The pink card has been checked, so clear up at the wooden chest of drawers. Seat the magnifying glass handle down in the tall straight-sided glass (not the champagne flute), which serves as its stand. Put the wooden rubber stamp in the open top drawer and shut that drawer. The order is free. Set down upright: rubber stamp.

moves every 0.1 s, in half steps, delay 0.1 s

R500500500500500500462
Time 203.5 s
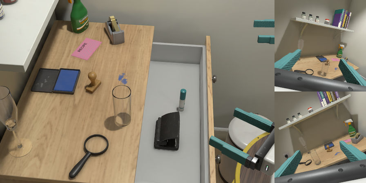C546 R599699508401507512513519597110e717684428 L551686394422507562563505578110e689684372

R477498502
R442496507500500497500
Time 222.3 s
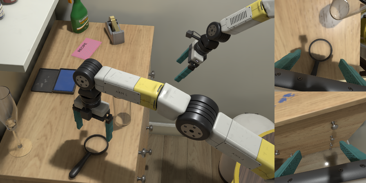C546 R542789554447584508514500599110e634674510 L460767451498600495589499455110e542709420

hold
hold
R500500497 L504498495
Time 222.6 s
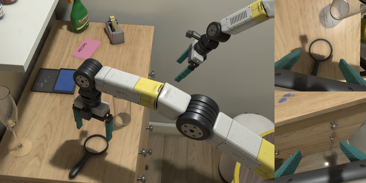C546 R542789554447584508514500599110e634674510 L460767451498600495589500455110e542709420

L505498494
R500498497 L505498494
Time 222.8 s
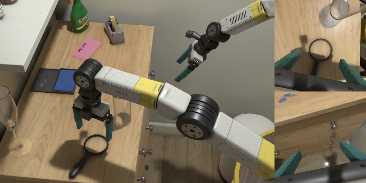C546 R541789554447584508514500599110e634674510 L460767451498600495589500455110e542709420

hold
hold
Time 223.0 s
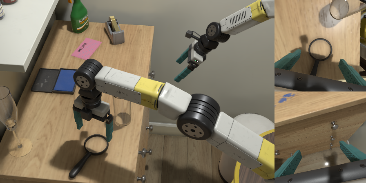C546 R541789554447584508514500599110e634674510 L460767451498600495589500455110e542708419

L504528498
L504558498500502500500
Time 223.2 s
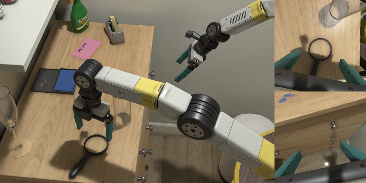C546 R541789554447584508514500599110e634674510 L460768451498600495589500455110e542708419

L503568497
L503564497
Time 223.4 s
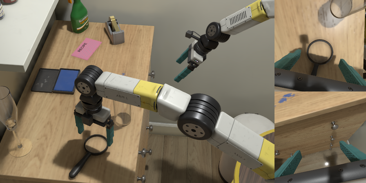C546 R541789554447584508514500599110e634674510 L460774451498600495589499454110e543707419

L503552497
L503534497
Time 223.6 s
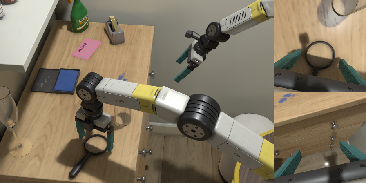C546 R541789554447584508514500599110e634674510 L460781450498600495589500454110e542707418

L503516497
hold
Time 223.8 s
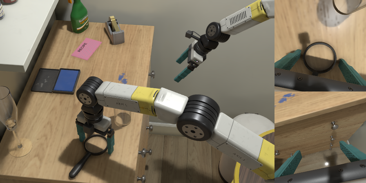C546 R541789554447584508514500599110e634674510 L460786450498600495589500454110e542708418

hold
L503498500500500500466
hold
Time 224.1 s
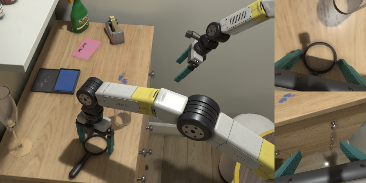C546 R541789554447584508514500599110e634674510 L460786450498600495589500454110e542708418

hold
hold
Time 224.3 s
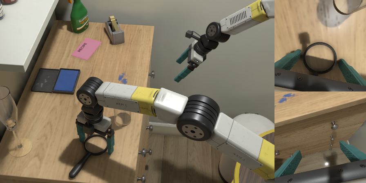C546 R541789554447584508514500599110e634674510 L460786450498600495589500454110e542708418

hold
hold
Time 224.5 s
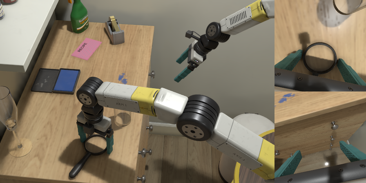C546 R541789554447584508514500599110e634674510 L460786450498600495589500454103e542708418

L503496497500500500490
L503480497500500500490
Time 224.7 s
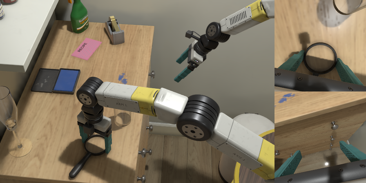C546 R541789554447584508514500599110e634674510 L460786450498600495589500454089e542708418

L503460497502500501490
L503446500
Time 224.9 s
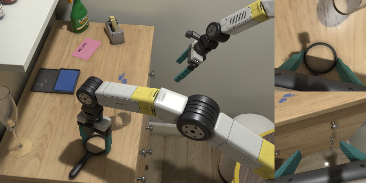C546 R541789554447584508514500599110e634674510 L460784450498600495589499454089e542708418

L504446498
L503466497
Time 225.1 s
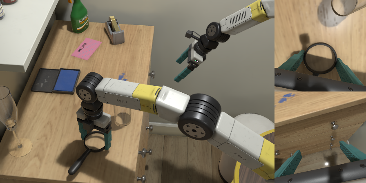C546 R541789554447584508514500599110e634674510 L460779450498600496589500454089e543706418

hold
hold
